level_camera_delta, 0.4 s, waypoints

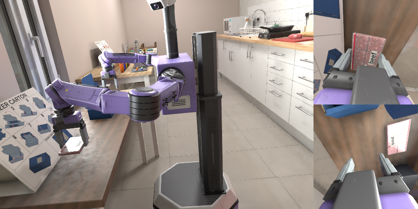R -371 355 1488, -1 100 0, -100 -1 4, 77. L -366 377 732, 0 100 1, 100 0 0, 81. Base. Camera 453, -4 33 94, 99 12 0

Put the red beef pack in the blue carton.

R468500502500499500511 L500497534500500500494 B500500500
